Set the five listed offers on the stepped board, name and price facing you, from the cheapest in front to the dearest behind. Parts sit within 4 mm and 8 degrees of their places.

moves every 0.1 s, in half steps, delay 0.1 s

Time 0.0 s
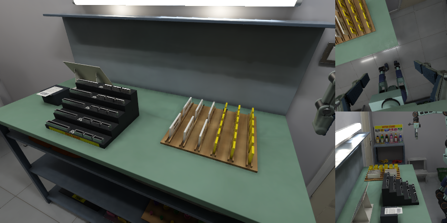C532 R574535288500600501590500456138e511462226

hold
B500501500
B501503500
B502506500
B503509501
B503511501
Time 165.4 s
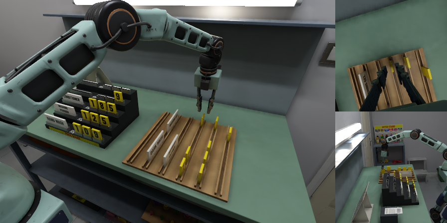C532 R544595412508598515592499461030e472507347

R500544500
R501546502
R500536500
R500522500
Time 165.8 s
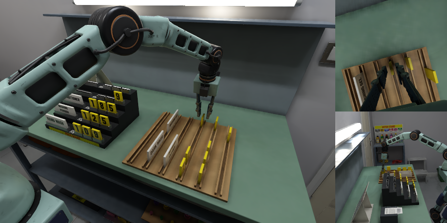C532 R545604412508598515592498461030e473510348

R500508500
hold
R500500500500498500500
R500500500500498500470
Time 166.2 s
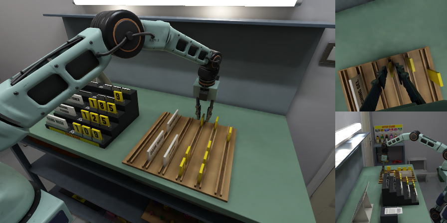C532 R545607412508598515592498461030e473511348

R500500500
hold
hold
hold
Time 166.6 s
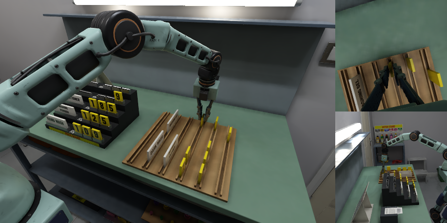C532 R545607412508598515592498461010e473511348

hold
R500496500
R500480500
R498460501500502500500
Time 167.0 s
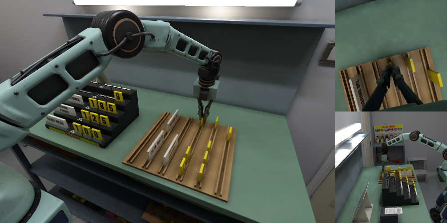C532 R544607412508598515592499461006e473511348

R487434506500510500500
R472420512498518501500
R452414520497526500500
R437422524497532500500
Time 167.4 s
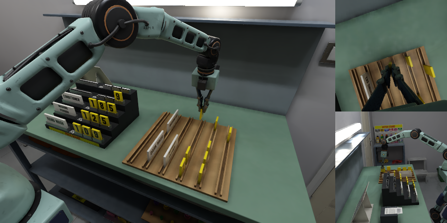C532 R542593413509598515589499455006e469504348

R426428526500536500500
R419434526500538500500
R413442526498538501500
R410448525498538501500
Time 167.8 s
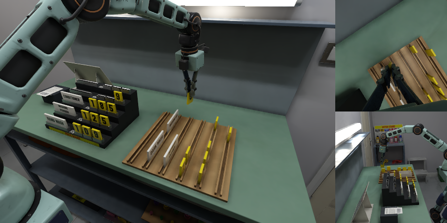C532 R526577419513598512574498433006e455493349

R407452525498538501500
R408458522498536501500e434476507
R404464520501536502500e433476505
R401466520500538500500e439480500
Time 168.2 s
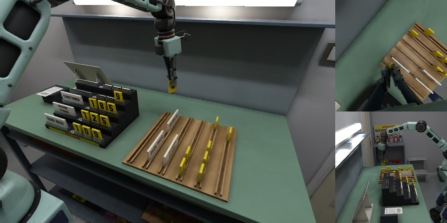C532 R506566424516598508552499415006e440486350

R398468517498538501500e443484499
R397474515498538501500
R396480514500538500500
R396484511500536500500
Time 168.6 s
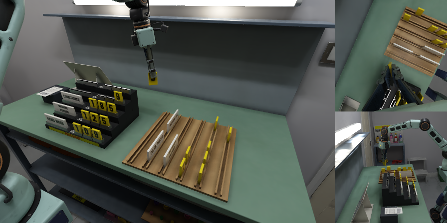C532 R483559428517598504525499403006e427481350

R395490509498536501500
R393496506498538501500
R393502503500538500500
R395510499501538502500
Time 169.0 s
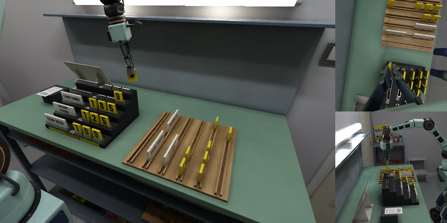C532 R460557430518598499497499400006e415480349

R400524493501538502500
R410540487500536500500
R435552483500528500500
R467556480498520501500
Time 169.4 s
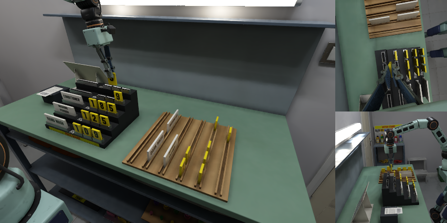C532 R438562429517598495470500405006e405479348

R496548482500512503500
R511536488
R511518494
R503506498
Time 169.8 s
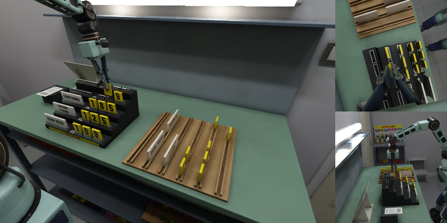C532 R435573425515599493460500408006e404479348

hold
hold
hold
R501504502
R501510502
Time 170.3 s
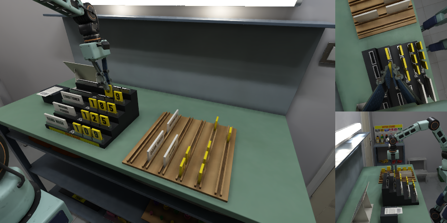C532 R435573425515599493460500408006e404479348

R500512500
R500510500
R500510500
R500512500
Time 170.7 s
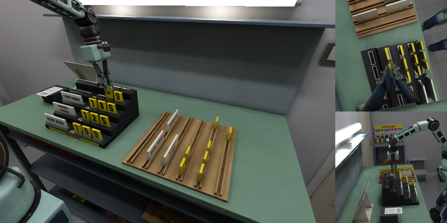C532 R435575425515599493460500408006e404480349

R500512500
R500512500
R500512500
R500510500
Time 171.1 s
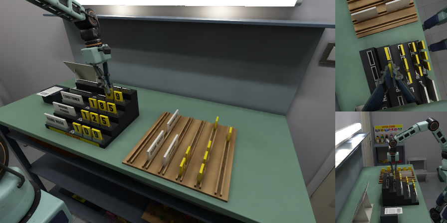C532 R435578425515599493460500408006e403480349

R500508500
hold
hold
R500502500500500500523
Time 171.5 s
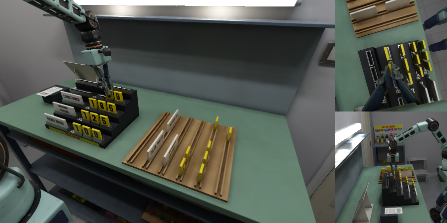C532 R435580425516599493460500408006e403481350

hold
hold
hold
hold
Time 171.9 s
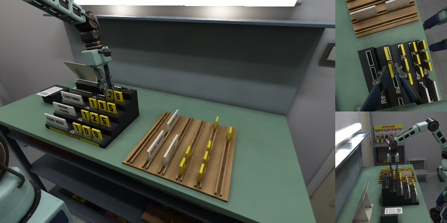C532 R435580425516599493460500408029e403481350

hold
R500496500
R500480500
R504462499
R519454495500496500500
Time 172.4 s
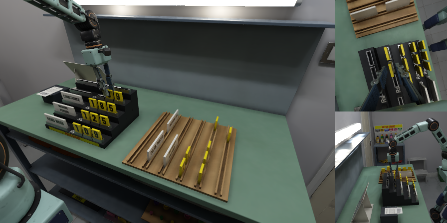C532 R435578425516599493460500408030e403480349

R540454489499490498500
R568462479499478498500
R589472473499468498500
R599482470499466498500
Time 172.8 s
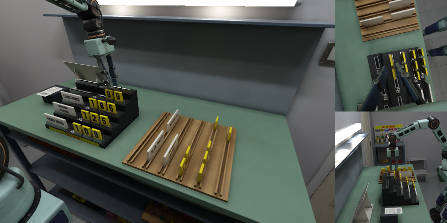C532 R444569423517598494469500405030e407477345

R599490470499466498500
R599498470500466497500
R600502469500466497500
R600504469500464497500
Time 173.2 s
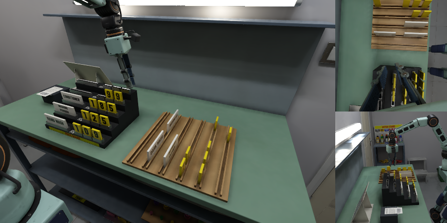C532 R466566416519598499494500400030e415474340

R599508470500464497500
R599510470500466497500
R600514472500466497500
R600516472500464497500
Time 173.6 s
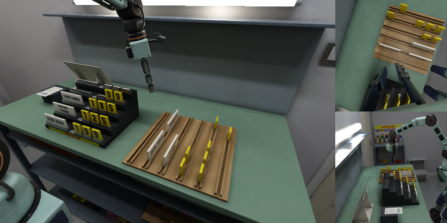C532 R488568409520598504521499402030e424473338

R597518471502464496500
R597520471502466496500
R597520471500466497500
R597522471502464499500
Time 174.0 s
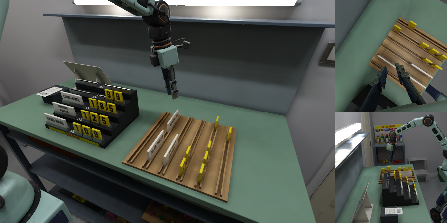C532 R510572402521597510546499411030e436475338

R594526471503464498500
R596528470502466496500
R596528473502466496500
R594532474503466498500
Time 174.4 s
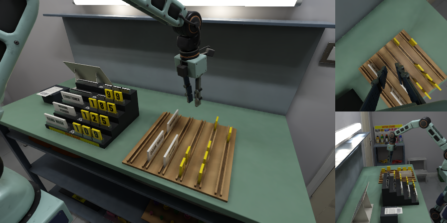C532 R531577396519597515568499427030e450481337

R594534471503466498500
R594538471503464498500
R590540472503466498500
R584544474503472498500
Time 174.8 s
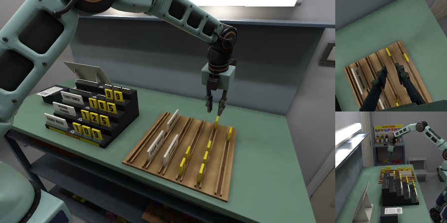C532 R552585390515597521585499447030e468491334

R571544480503480498500
R544534488
R521522494
R504508499
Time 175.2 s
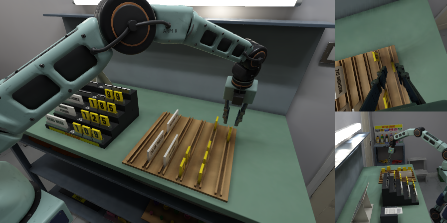C532 R567594385512596524592499461030e482505331

hold
hold
R500502500
R500516500500498500500
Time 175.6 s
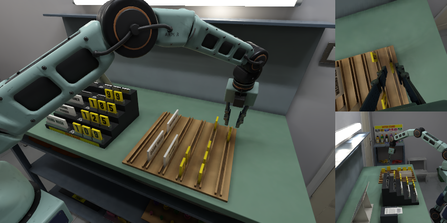C532 R568595385512596524592498461030e482506331

R500532500
R500542500
R500546500
R502538499
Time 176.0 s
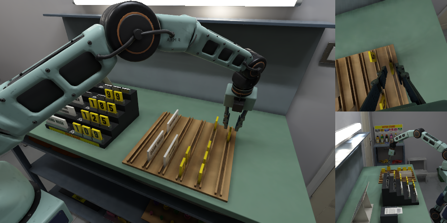C532 R568601385512596524592498461030e483508332

R500524500
R500510500
hold
hold
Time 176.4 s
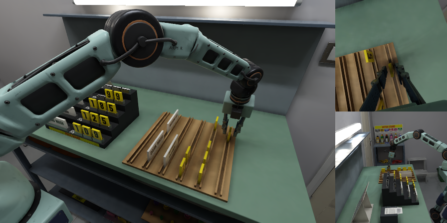C532 R568607385512596524592498461030e484510332

R500500500500500500470
hold
R500500500
hold
hold
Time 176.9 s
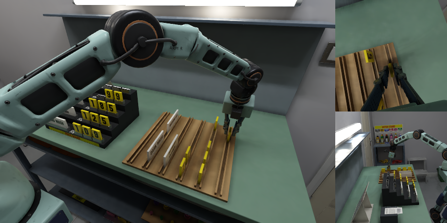C532 R568607385512596524592498461012e484510332

hold
hold
hold
R500490500
